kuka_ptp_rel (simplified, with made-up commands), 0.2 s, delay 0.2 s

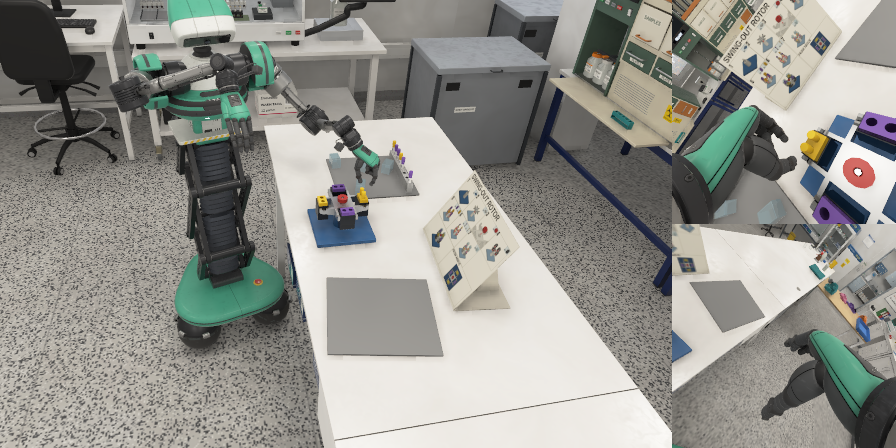R joints 106 23 -77 80 -110 91 -126, 557 -45 454, 0 0 -100, 100 0 0, 96, tips 15 -12 123, 21 106 124, 4 106 125, -13 107 122, -28 104 102. L joints 33 35 -10 91 10 -93 46, 556 411 183, 0 1 -100, -72 -69 -1, 15, tips 15 -25 124, 15 -65 126, 7 -44 65, -10 -42 58, -22 -41 52. Torso joints 414. Base. Camera 1930 -484 1245, -69 39 -61, 46 89 5

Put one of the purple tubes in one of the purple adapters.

R: PTP_REL {A1 -0.06, A2 0.10, A3 0.01, A4 -0.05, A5 0.01, A6 -0.08, A7 -0.12}
L: PTP_REL {A1 -7.28, A2 3.85, A3 6.96, A4 1.52, A5 5.13, A6 3.89, A7 -4.55}
L: GRIP(23.5)
L: SET_thumb({thumb_x -0.1, thumb_y -1.1, thumb_z -0.1})
L: SET_middle({middle_x -0.5, middle_y 0.1, middle_z 2.4})
L: SET_ring({ring_x 0.1, ring_y 0.0, ring_z 1.3})
